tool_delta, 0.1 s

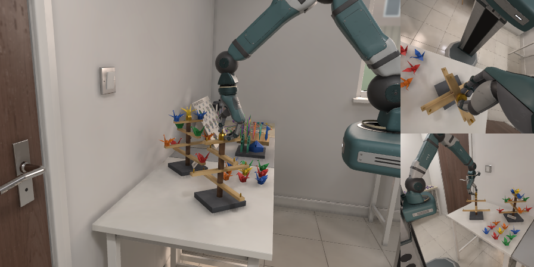R 92 241 1037, -39 85 36, 67 53 -53, 17, tips 15 31 124, 24 61 125, 6 65 125. Base. Camera 506, 1 23 97, 100 -3 0

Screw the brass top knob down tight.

R496499502504529541485t501509498i500496499m500494498 B500500500
